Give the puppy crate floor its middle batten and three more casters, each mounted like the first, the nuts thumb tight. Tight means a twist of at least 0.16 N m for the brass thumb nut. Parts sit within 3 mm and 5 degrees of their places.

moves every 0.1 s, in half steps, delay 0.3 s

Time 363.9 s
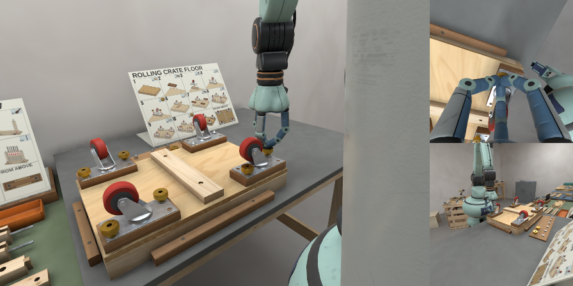C522 R531559391500600500535500406000t500489645i507502642m494502642e536423345

R502496496
R502490496500494500500
R501488498500452500500
R500490500500406500500t500501500i500501501m500501501
R500494500500386500500t500498501i503502502m496502502
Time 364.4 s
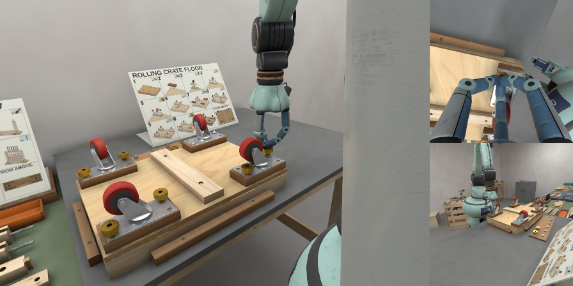C522 R531558390500600500536500407000t500490644i507502642m494502642e537422344

R500498500500384500500t500497502i505503503m495503503
R500500500500384500500t500501500i500501500m499500500
R500500500500382500500t500505498i495498497m505497497
R500500500500382500500t500507497i492496496m508496496
R500500500500382500500
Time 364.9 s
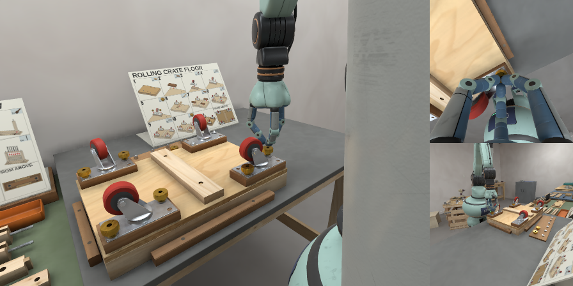C522 R531556390500600500598500481006t500488646i510505645m490505645e537421343

R500500500500384500500t500497502i504502503m496503503
R500500500500382500500t500495502i505503503
R500500500498382499500t500496502i504503503m496503503
R500500500498384499500
R499500502500382500500
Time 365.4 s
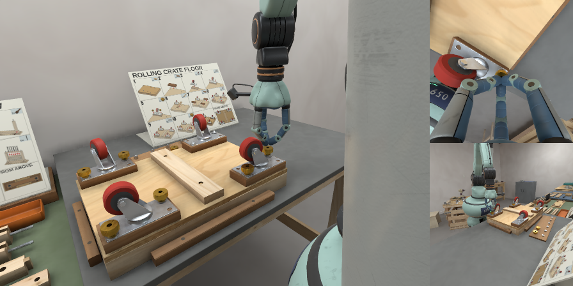C522 R531556390500600500559500581004t500490646i509505645m491505645e537421343

R502500501500382500500
R502500501500384500500
R500500500500382500500
R500500500500388500500
R500500500498428499500
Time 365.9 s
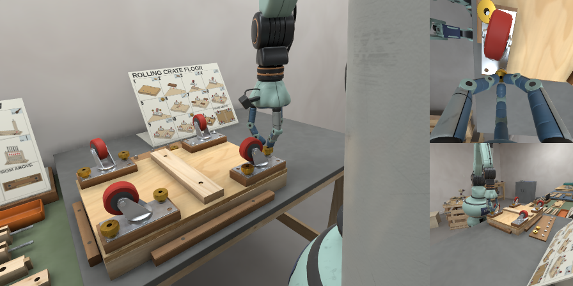C522 R531556390500600500464500593009t500487647i511506647m489506646e537421343

R500500500498476499500
hold
hold
R500500500500476500500
R501500498500448500500
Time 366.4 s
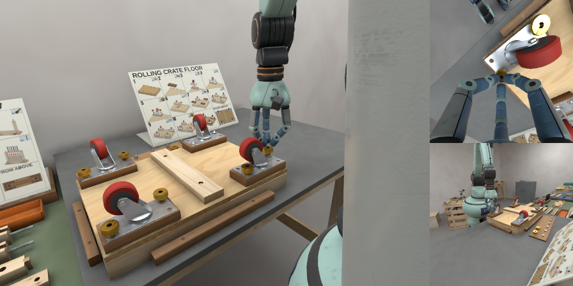C522 R531556390501600500415501552009t500487647i511506647m489506646e537422343

R501500498500420500500
R500500500500396500500
R500500500500384500500
R500500500500382500500
R500500500500382500500
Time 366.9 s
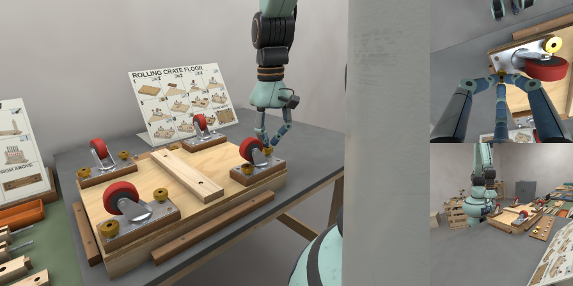C522 R531556390501600500400501496009t500487647i511506647m489506646e537421343

R500502500500384500500
R500504500500382500500
R500508500500392500500
R500514500500434500500
R500516500500486500500
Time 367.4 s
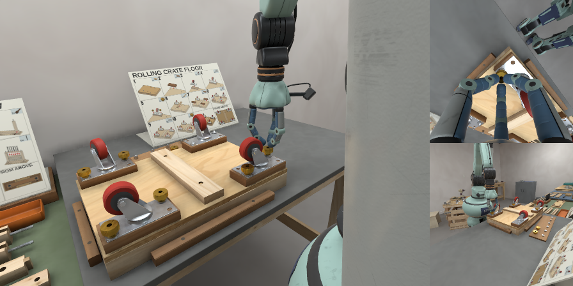C522 R531557390500600500460500408009t500487647i511506647m489506646e537422343

R500510500500546500500
R500510500500596500500
R500510500500616500500
R500510500500620500500m499501501
R500510500500620500500
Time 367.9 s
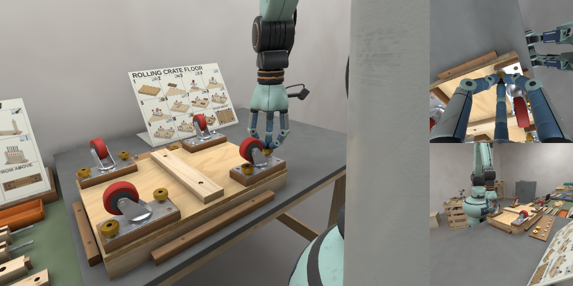C522 R531558390500600500464500407009t500487647i511505646m489506646e536422345

R501510503500620500500i500502502
R501510503500622500500m499501502
R500510500500620500500m499501502
R502510501500618500500
R502512501500620500500i500503502
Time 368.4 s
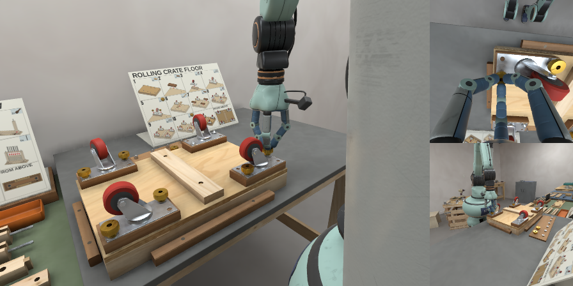C522 R531558390500600500400500503009t500487647i511505646m490506646e537422345

R502512501498622499500m498502502
R502512501498620499500
R502512501499620497500
R500512500501622498500
R502512501500620500500i500504502
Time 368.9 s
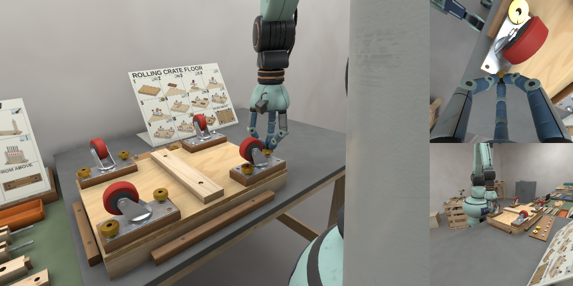C522 R531558390500600500458500591008t500487647i511505647m490506646e537422345

R502512501500620500500i500505501m497503501
R502512501498620499500
R501512498500620500500i501505501
R501512498500618500500i501506502m497503502
R503510499499620502500t500501499
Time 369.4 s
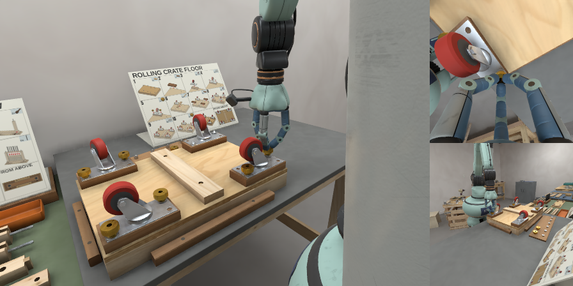C522 R531558390500600500564500577009t500487647i511505646m489505646e536422345

R503510499499620502500
R501510498500622500500
R501510498498620499500i501506503m497503503
R501510498498620499500
R501512498500620500500t500501500i502506503m497503503
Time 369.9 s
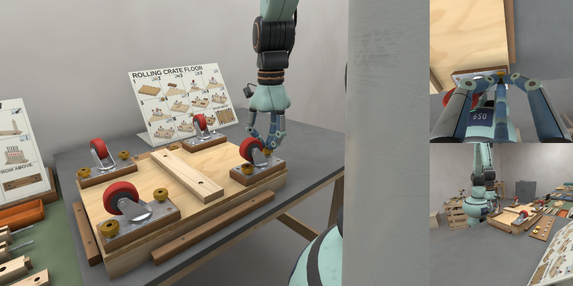C522 R531558390500600501597500476009t500487646i511505646m489506646e537422345

R501512498500612500500
R501512498500570500500t500500501i502507502
hold
R498512499500506500500i503507502
Rt500499500
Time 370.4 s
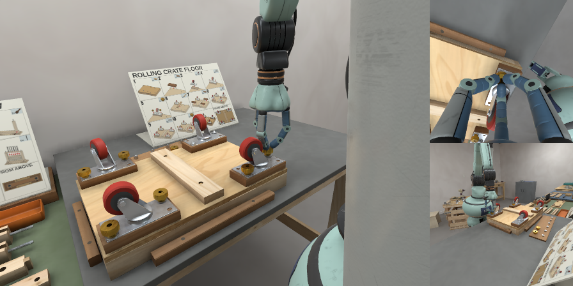C522 R531558390500600500536500407008t500488646i510506646m489506646e537422345

R501512498t500498500
R501510498
R501502498
R501494498500494500500
R501490498500452500500i503503502m496502502
